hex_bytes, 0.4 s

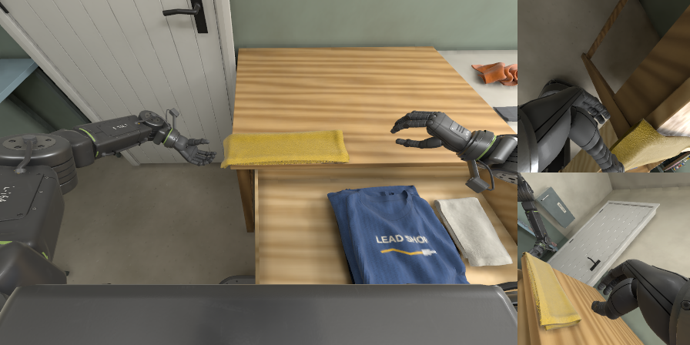R 336 355 332, -53 71 48, -52 -71 47, 19, tips 13 23 104, 18 55 105, 3 56 105, -11 56 102, -23 57 92. L -157 529 420, 98 0 -19, 0 -100 0, 57, tips 6 17 99, 18 -53 105, 3 -52 105, -11 -54 102, -23 -55 91. Base. Head 0 57. Camera 636, 0 84 54, 100 0 0

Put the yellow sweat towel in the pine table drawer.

8068007FE800800800C1F8008008008008008008008008008008008008008008007EB7EF98D8059447FE4808018197F9800800800800800800800800800800800800800800800800800
